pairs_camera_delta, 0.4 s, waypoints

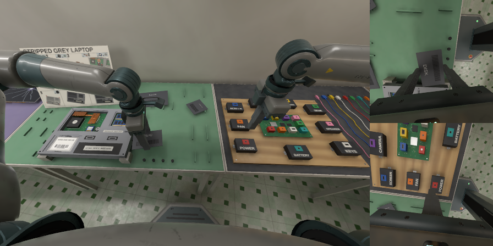R 261 10 521, 0 62 78, -4 78 -62, 0. L -157 62 553, 1 62 78, 16 77 -62, 79. Base. Camera 550, 0 -62 -78

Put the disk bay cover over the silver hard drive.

R: position x=+0 y=+0 z=+0 rotation rx=+0.0 ry=+0.1 rz=-0.1 | L: position x=-70 y=-5 z=-11 rotation rx=-0.4 ry=-23.3 rz=-29.0 grip=-11 | base forward=+0 left=+0 turn_left=+0.0
